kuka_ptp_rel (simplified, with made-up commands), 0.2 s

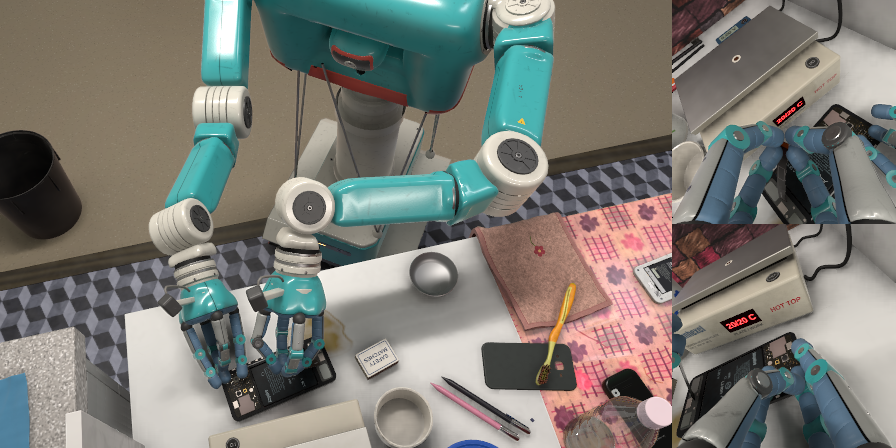R joints 78 -7 13 50 27 -49 129, 767 58 784, 68 63 -37, -3 -47 -88, 0, tips 0 14 112, 18 0 131, 0 17 130, -18 0 131. L joints 98 33 -64 71 -144 81 5, 744 143 841, 78 20 -59, 44 -84 31, 8, tips 0 11 121, 9 0 120, 0 -11 121, -12 0 122. Torso joints 187. Camera 914 276 1579, -46 -18 -87, -38 93 1

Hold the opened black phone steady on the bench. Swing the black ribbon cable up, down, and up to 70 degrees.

R: SET_middle({middle_x 0.0, middle_y -1.6, middle_z -0.3})
L: PTP_REL {A1 1.14, A2 -2.82, A3 -1.34, A4 -6.67, A5 2.20, A6 -2.78, A7 -7.32}
L: GRIP(6.3)
